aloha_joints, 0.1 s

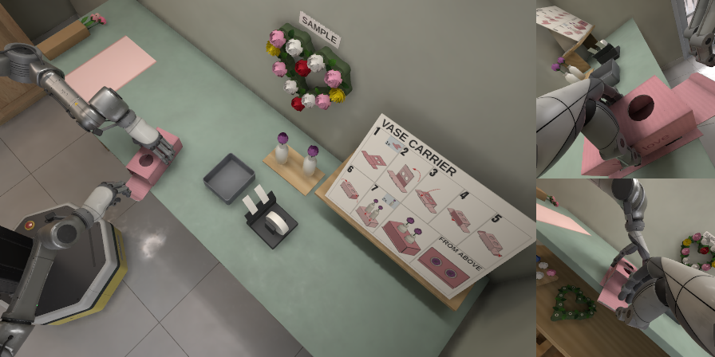R joints 18 47 -55 121 3 -34 43, 537 -93 856, 31 28 -91, 67 61 42, 12, tips 16 34 133, 24 60 133, 6 64 133, -11 64 131. L joints 46 31 -57 94 44 -54 18, 676 26 845, 3 -4 -100, -68 74 -5, 88, tips 10 2 134, 24 -102 135, 7 -103 135, -11 -103 131. Torso joints 760. Base. Camera 858 -641 1930, 13 38 -91, 95 -32 0
[0.803, 0.540, -0.989, 1.647, 0.762, -0.944, 0.312, 0.85, 0.010, 0.002, 0.134, 0.024, -0.102, 0.135, 0.007, -0.103, 0.135, -0.011, -0.103, 0.131, 0.309, 0.818, -0.965, 2.115, 0.052, -0.597, 0.746, 0.11, 0.016, 0.034, 0.133, 0.024, 0.060, 0.133, 0.006, 0.064, 0.133, -0.011, 0.064, 0.131, 0.760, 0.000, 0.000, 0.000]

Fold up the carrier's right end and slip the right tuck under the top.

[0.803, 0.539, -0.990, 1.642, 0.763, -0.942, 0.310, 0.71, 0.008, -0.016, 0.135, 0.024, -0.093, 0.136, 0.007, -0.098, 0.135, -0.011, -0.100, 0.132, 0.120, 0.775, -0.858, 2.048, -0.089, -0.364, 0.717, 0.17, 0.016, 0.033, 0.134, 0.025, 0.067, 0.135, 0.006, 0.067, 0.135, -0.011, 0.069, 0.131, 0.760, 0.000, 0.000, 0.000]
